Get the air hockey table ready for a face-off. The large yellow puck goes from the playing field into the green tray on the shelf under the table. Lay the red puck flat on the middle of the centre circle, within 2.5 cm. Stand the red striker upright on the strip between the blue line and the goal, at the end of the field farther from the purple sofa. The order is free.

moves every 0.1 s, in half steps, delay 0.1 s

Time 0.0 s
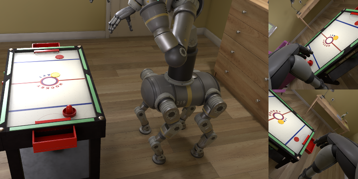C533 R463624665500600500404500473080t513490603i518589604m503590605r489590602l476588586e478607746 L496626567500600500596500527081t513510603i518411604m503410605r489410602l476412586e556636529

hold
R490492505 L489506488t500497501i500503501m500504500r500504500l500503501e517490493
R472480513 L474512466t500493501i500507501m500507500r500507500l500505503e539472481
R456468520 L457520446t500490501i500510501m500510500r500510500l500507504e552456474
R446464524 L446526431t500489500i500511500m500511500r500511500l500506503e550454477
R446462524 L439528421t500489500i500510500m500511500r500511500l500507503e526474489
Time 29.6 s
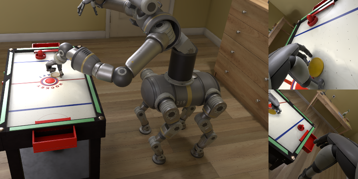C533 R446647673500600500404500473080t513490603i518589604m503590605r489590602l476588586e459648744 L414702585499600500583500444043t513498599i513423600m506463562r492466555l482467551e501671537

hold
hold
hold
hold
hold
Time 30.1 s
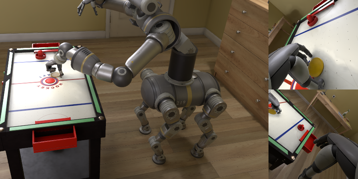C533 R446647673500600500404500473080t513490603i518589604m503590605r489590602l476588586e459648744 L414702585500600500583500444042t513498599i513423600m506463562r492466555l482467551e501671537

L500506497t500497497i500503497
L500510497t500495494i500505494
L499512499t500495494i500505494
L500510500t500496495i500505494
L500508500t500496497i500505497
Lt500494498i500505498
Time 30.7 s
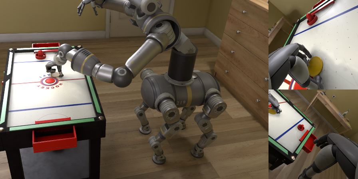C533 R446647673500600500404500473080t513490603i518589604m503590605r489590602l476588586e459648744 L413704585500600500583500444034t513493592i513429593m506463562r492466555l482467551e501671537

Lt501495499i501504500
Lt500499500i500501500
Lt500499500i500503499m500500499r500500499l500500499
Lt500498500i501505499m500500497r500500497l500500498
L500500500l501500498
L500496500t500496499i501506499m500500497l501500498
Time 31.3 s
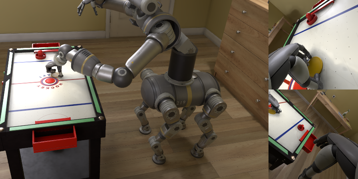C533 R446647673500600500404500473080t513490603i518589604m503590605r489590602l476588586e459648744 L413704585500600500583500444028t513489591i513433591m506463561r492466554l482467550e501672537

L500492500m500500497r500500498l501500498
L500486500t500495499r500500498l500500498
L500480500
L500478500m500500497r499500498l500500498
L500476500
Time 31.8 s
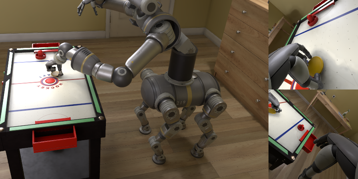C533 R446647673500600500404500473080t513490603i518589604m503590605r489590602l476588586e459648744 L414701585500600500583500444028t513488591i513433591m506463557r492466551l482467547e501671537

L500478500
L500486500t500496499m500499499r500499498l500499498
hold
hold
L506478502500498497500
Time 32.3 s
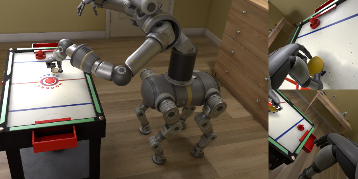C533 R446647673500600500404500473080t513490603i518589604m503590605r489590602l476588586e459648744 L414697585500600500583500444028t513488591i513433591m506463554r492465548l482466544e500669537

L520458507497498495500
L548458518492494491500
L576476532491488484500
L591490539489486479500e510486485
L596498540487486478500e508486488
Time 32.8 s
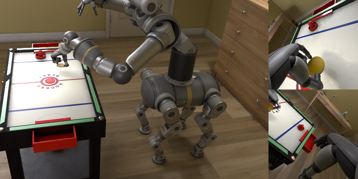C533 R446647673500600500404500473080t513490603i518589604m503590605r489590602l476588586e459648744 L423690589507600496585492448028t513488591i513433591m506462554r492465548l482466544e501666535

L599500540487486478500e504488493
L599500540490486478500
L597500538492486476500
L596502540492484476500
L597506541492484476500
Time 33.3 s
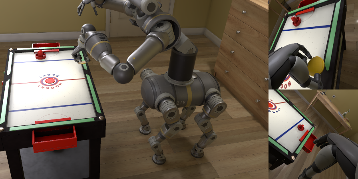C533 R446647673500600500404500473080t513490603i518589604m503590605r489590602l476588586e459648744 L450689599527595488587470462028t513488591i513433591m506462554r492465548l482466544e502663533

L596514537492484479500e490496505
L586538523496482486500e511496491
L570562509501480496500e536516481
L546586493506482508500e561540474
L524598482507484517500e579550471
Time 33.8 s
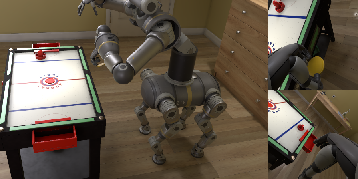C533 R446647673500600500404500473080t513490603i518589604m503590605r489590602l476588586e459648745 L474697606542590489587457477028t513488591i513433591m506462554r492465548l482466544e504665533

L513604474508484521500e592552475
L510602474507484522500
L508604473506486524500
L506604473506486524500
L508604473506484524500
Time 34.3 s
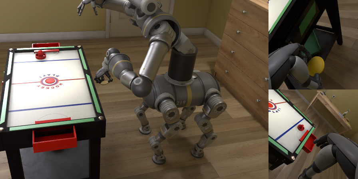C533 R446647673500600500404500473080t513490603i518589604m503590605r489590602l476588586e459648744 L478724601526597500596474489028t513488591i513433591m506462554r492465548l482466544e526677527

L508606473504484525500e567522500
L508606473504486525500
L508604475503486524500
L508598475501486523500
L507590477501488523500
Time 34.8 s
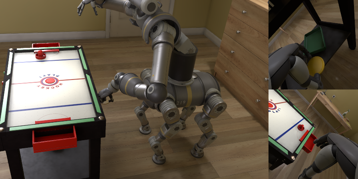C533 R446647673500600500404500473080t513490603i518589604m503590605r489590602l476588586e459648745 L479752594504600507600496501028t513488591i513433591m506462554r492465548l482466544e543684527

L507578480501490520500e530530521
L505562486501492514500e518526519
L502536491500494508500e511516512
hold
hold
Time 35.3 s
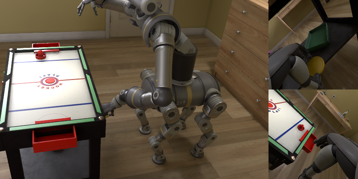C533 R446647673500600500404500473080t513490603i518589604m503590605r489590602l476588586e459648744 L481771589489599508599510510028t513488591i513433591m506462554r492465548l482466544e551692532

hold
hold
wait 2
L497498500
hold
hold
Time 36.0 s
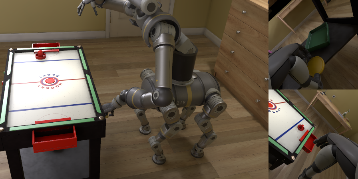C533 R446647673500600500404500473080t513490603i518589604m503590605r489590602l476588586e459648744 L480770589489599508599510510028t513488591i513433591m506462554r492465548l482466544e551692532

hold
L473512503502494504500
L447526506506488508500
L424536510508482509500
L413540511508478512500e459552555
L404542514508478515500e454552564
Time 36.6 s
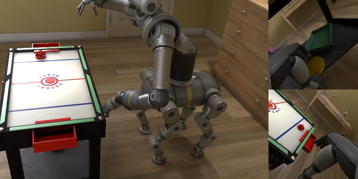C533 R446647673500600500404500473080t513490603i518589604m503590605r489590602l476588586e459648744 L470775590484598510597514518028t513488591i513433591m506462554r492465548l482466544e547698538

L403542513508478515500e452550569
L406538513508478512500e449544572
L406530513508478509500e445536571
L410522511509478508500e443526570
L417518512509480505500e443518567
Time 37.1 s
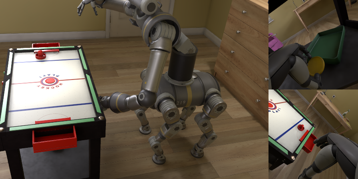C533 R446647673500600500404500473080t513490603i518589604m503590605r489590602l476588586e459648744 L444785594470595513589523539028t513488591i513433591m506462554r492465548l482466544e533710556

L421514510507482507500e443512564
L426514511506482505500e441508563
L433514510507484504500e443502561
L440514508507486504500
L456522504508490500500
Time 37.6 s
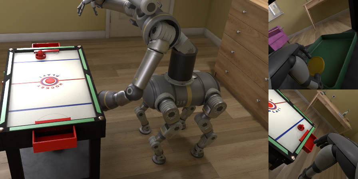C533 R446647673500600500404500473080t513490603i518589604m503590605r489590602l476588586e459648744 L424790597464592514580523555028t513488591i513433591m506462554r492465548l482466544e518713573

L470534503508492494500
L487538499508496491500
L497536500508498491500
L503532497505500491500
L500526500504500493500
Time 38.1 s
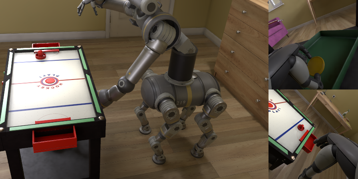C533 R446647673500600500404500473080t513490603i518589604m503590605r489590602l476588586e459648744 L417798598467592519578515561028t513488591i513433591m506462554r492465548l482466544e507710587

L501520499504500496500
L500512500504500496500
L501508499
hold
L500500500
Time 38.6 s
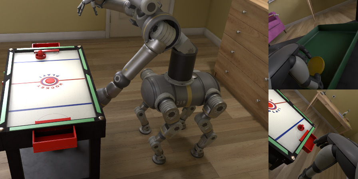C533 R446647673500600500404500473080t513490603i518589604m503590605r489590602l476588586e459648744 L417802598471593522578510562028t513488591i513433591m506462554r492465548l482466544e502708593

hold
hold
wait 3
L501500499
hold
hold
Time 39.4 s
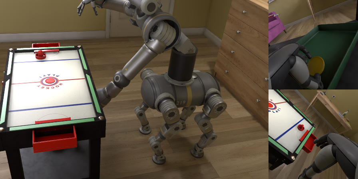C533 R446647673500600500404500473080t513490603i518589604m503590605r489590602l476588586e459648744 L417802598471593522578510561028t513488591i513433591m506462554r492465548l482466544e502708593

hold
L499502501t500498499i500503499
Lt499500500i500501500
L500498500t500501500i500499500
L501492499499500501500t499501500e512506471
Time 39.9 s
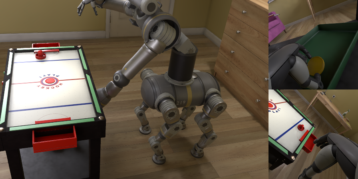C533 R446647673500600500404500473080t513490603i518589604m503590605r489590602l476588586e459648744 L417803598471593522578510561028t513488591i513433591m506462554r492465548l482466544e501707594

L500480500496500504500t500502500i500498500
L499466501492500509500t500505502i500495503m500501504r500500502l500500502
L506452500489502512500t500507505i500493506m500500505r500501505l500501503
L517444499488504513500t500506505m500500505
L548454494488512508500m500500505l501502503
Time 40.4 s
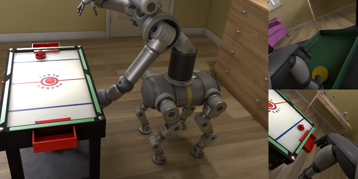C533 R446647673500600500404500473080t513490603i518589604m503590605r489590602l476588586e459648744 L417796598466592517578517560035t513493593i513428594m506463557r492465550l482466545e508710583

L577468491489518501500t500501502r500500502
L597478487490522496500r500500502l501501502e578496409
L601480488491524495500l500500501e571486414
L601478488491524492500i499500500r500500502e566478420
L599474489491524492500l500499501e562472424
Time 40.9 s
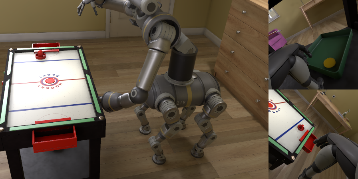C533 R446647673500600500404500473080t513490603i518589604m503590605r489590602l476588586e459648745 L437787595467594513586524545040t513496597i513425597m506463562r492466554l482468549e527711560

L596468489492522491500e557464427
L596466489492522488500e551458430
L591460488492522488500e544452435
L587462489494522486500e539450441
L576464490494518489500e533454451
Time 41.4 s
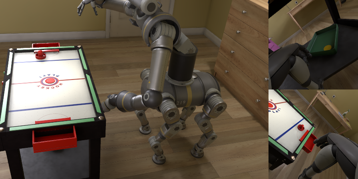C533 R446647673500600500404500473080t513490603i518589604m503590605r489590602l476588586e459648744 L463778591479597511595518525040t513496597i512425597m506463562r492466556l482467550e542701541

L563470492494516489500
L549478493494512492500
L537484495497510495500
L520492499
hold
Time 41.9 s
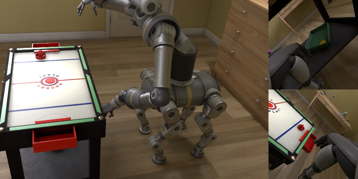C533 R446647673500600500404500473080t513490603i518589604m503590605r489590602l476588586e459648744 L480771589488599508599511511040t513496597i512425597m506463562r492466556l482467550e549691532

L500500500
hold
hold
hold
hold
